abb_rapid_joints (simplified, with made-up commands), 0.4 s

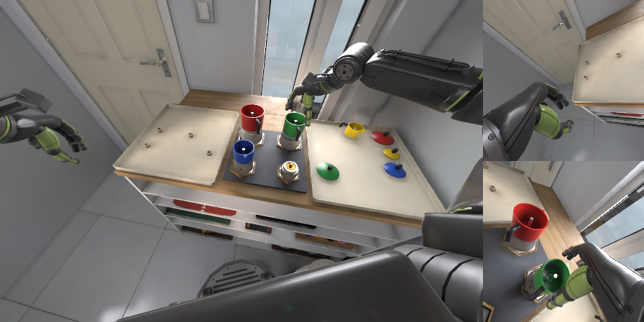R joints 115 63 -112 97 86 -56 25, 545 -319 159, -1 -1 -100, 98 21 -1, 95, tips 15 -8 124, 24 101 125, 7 101 125, -10 40 66, -21 39 60. L joints 103 77 -83 121 73 -83 54, 446 334 204, 1 -1 -100, -99 -17 -1, 31, tips 16 -24 124, 23 -69 125, 6 -70 125, -10 -40 66, -21 -39 59. Torso joints 407. Base. Camera 97 -16 501, 62 -13 -77, -20 -98 0
T_ROB_R: MoveAbsJ [115.0,62.9,-111.9,97.5,86.4,-55.6,24.8], v10, fine, tool0;
T_ROB_R: g_MoveTo 94.5;
T_ROB_R: Set_thumb [14.7,-8.0,124.3];
T_ROB_R: Set_index [24.2,101.5,125.4];
T_ROB_R: Set_middle [6.5,101.5,125.3];
T_ROB_R: Set_ring [-9.9,40.3,65.9];
T_ROB_R: Set_little [-21.4,38.9,59.6];
T_ROB_L: MoveAbsJ [102.8,76.9,-82.7,121.2,73.0,-82.6,54.0], v10, fine, tool0;
T_ROB_L: g_MoveTo 30.5;
T_ROB_L: Set_thumb [15.5,-23.8,124.0];
T_ROB_L: Set_index [23.5,-69.0,125.4];
T_ROB_L: Set_middle [6.2,-69.6,125.1];
T_ROB_L: Set_ring [-9.7,-40.4,65.8];
T_ROB_L: Set_little [-20.9,-38.8,59.4];
Set_torso [407.0];
Set_base [0.0,0.0,0.0];

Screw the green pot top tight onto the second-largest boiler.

T_ROB_R: MoveAbsJ [101.7,60.4,-96.4,79.6,115.9,-64.4,-36.2], v200, fine, tool0;
T_ROB_R: g_MoveTo 94.7;
T_ROB_R: Set_middle [6.4,102.2,125.1];
T_ROB_R: Set_ring [-9.9,40.5,65.7];
T_ROB_R: Set_little [-21.2,39.0,59.7];
T_ROB_L: MoveAbsJ [102.6,77.0,-82.8,121.3,72.9,-82.4,54.0], v10, fine, tool0;
T_ROB_L: g_MoveTo 30.4;
T_ROB_L: Set_thumb [15.5,-23.9,124.0];
T_ROB_L: Set_index [23.5,-68.9,125.4];
T_ROB_L: Set_ring [-9.8,-40.0,65.3];
T_ROB_L: Set_little [-20.6,-38.8,59.4];
Set_torso [408.0];
Set_base [0.0,-0.1,0.0];
